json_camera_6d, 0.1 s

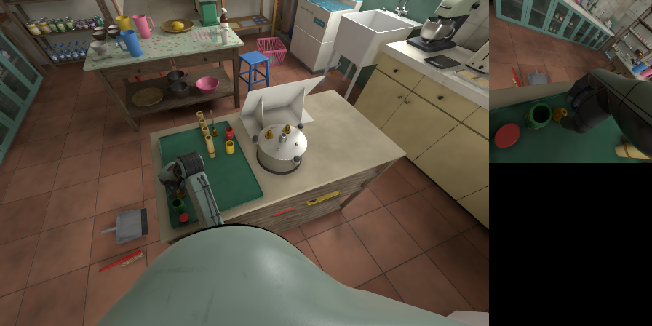R -286 107 782, 0 59 81, -87 -39 29, 35, tips 19 29 149, 31 83 150, 8 83 150, -13 48 80. Base. Head -9 54. Camera 1544, 0 -59 -81
{"arm": {"position": [-0.286, 0.107, 0.782], "rotation": [-0.485, 0.707, -0.515, -0.875, -0.391, 0.286], "gripper": 0.035, "thumb": [0.019, 0.029, 0.149], "index": [0.031, 0.083, 0.150], "middle": [0.008, 0.083, 0.150], "ring": [-0.013, 0.048, 0.080]}, "base": [0.000, 0.000, 0.000], "head": [-0.164, 0.942]}

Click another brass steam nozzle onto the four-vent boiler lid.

{"arm": {"position": [-0.285, 0.118, 0.796], "rotation": [-0.485, 0.707, -0.515, -0.874, -0.392, 0.286], "gripper": 0.024, "thumb": [0.019, 0.034, 0.149], "index": [0.031, 0.076, 0.150], "middle": [0.008, 0.077, 0.150], "ring": [-0.013, 0.048, 0.080]}, "base": [0.000, 0.000, 0.000], "head": [-0.162, 0.942]}
